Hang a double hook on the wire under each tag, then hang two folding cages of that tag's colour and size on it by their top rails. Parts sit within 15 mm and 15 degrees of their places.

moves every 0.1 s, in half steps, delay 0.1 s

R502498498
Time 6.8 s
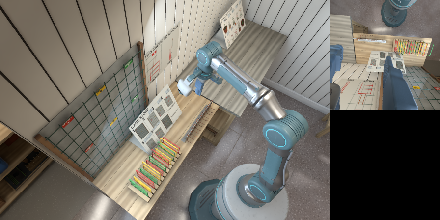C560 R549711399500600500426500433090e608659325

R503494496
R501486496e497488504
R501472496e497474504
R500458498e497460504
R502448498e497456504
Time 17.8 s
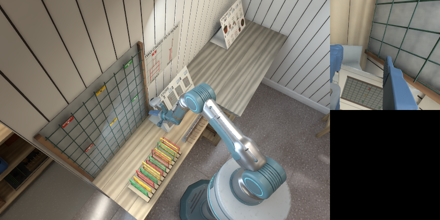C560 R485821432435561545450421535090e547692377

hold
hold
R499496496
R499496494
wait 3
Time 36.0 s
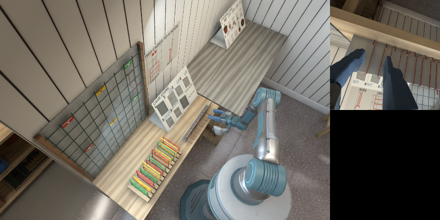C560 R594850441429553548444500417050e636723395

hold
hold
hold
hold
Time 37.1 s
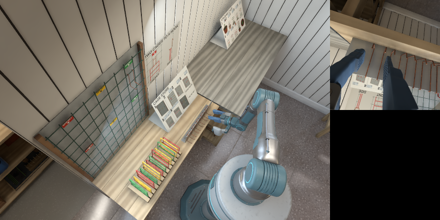C560 R594851441430553548443500418050e635724396

R471534515
R475532512
R482528509
R486524508500502500460
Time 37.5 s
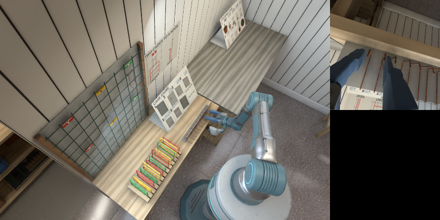C560 R589859445430553548444500417050e630731396

R493514507500502500460
R501504506500500500460
R504498503500500500460
R504496499500500500490
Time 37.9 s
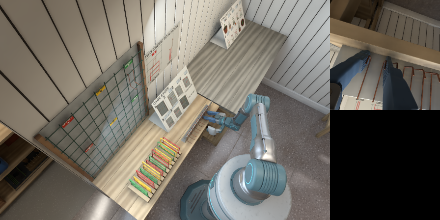C560 R588861446430553548443499418038e629734396

R501496496500500500490
R501496496502500500490
hold
hold
R500496498500500500500
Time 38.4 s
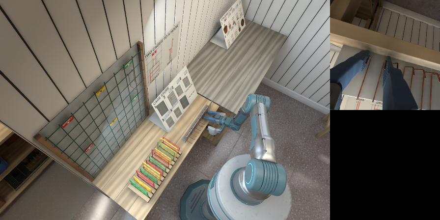C560 R588861446430553548443500418038e629734396

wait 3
R500478498
R500458498
R502442498
R501438494
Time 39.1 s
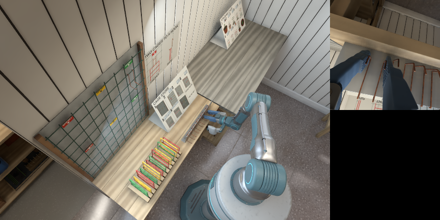C560 R588856446430553548443500418038e629727397

R501422492
R498408487
R486398479
R467398469
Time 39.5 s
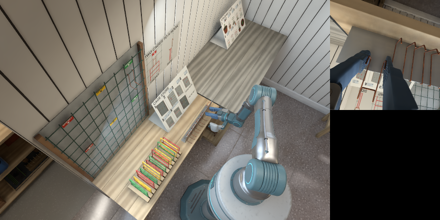C560 R588840445431553548443500418038e629709398

R446406462
R430418459
R421428455
R417430452
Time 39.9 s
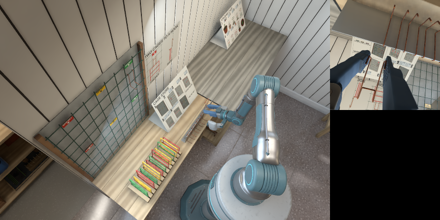C560 R577823437431553548443500418038e619692397

R419432453
R419432453
R419432453
R419432453
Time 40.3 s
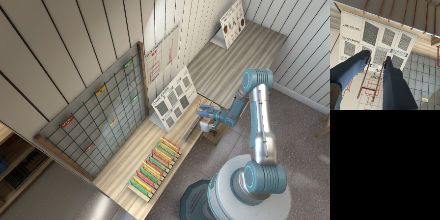C560 R560809428430553548443500418038e603678394

R419432453
R419432453
R417430452
R419432453
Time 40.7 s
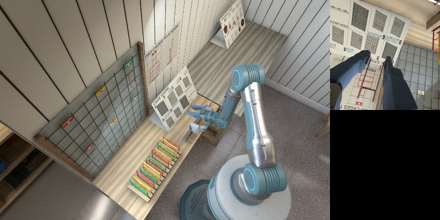C560 R544796419430553548443500418038e587665386

R419432453
R419432453
R419432453
R419432453
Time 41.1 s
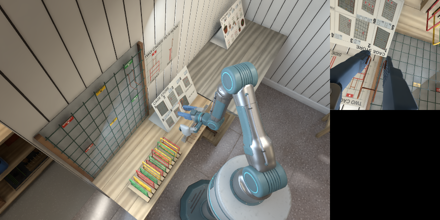C560 R527783410430553548443500418038e573652372

R419432453
R419432455
R419432453
R419432453
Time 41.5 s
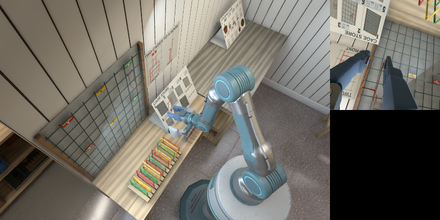C560 R511770401430553548443500418038e564641355

R419432453
R419432453502498500500
R421432453
R421432453
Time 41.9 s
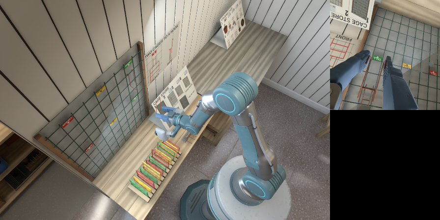C560 R494757392430553548443500418038e562632338

R419430455
R419432455
R419432455
R421432455
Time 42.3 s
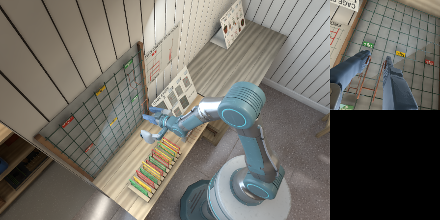C560 R478743383430553548443500418038e562626325

R421432455
R421432455
R419436463
R422444473
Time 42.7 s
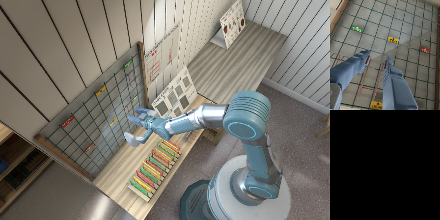C560 R461730374430553548443500418038e563624317

R434462492
R450476505
R474488507
hold
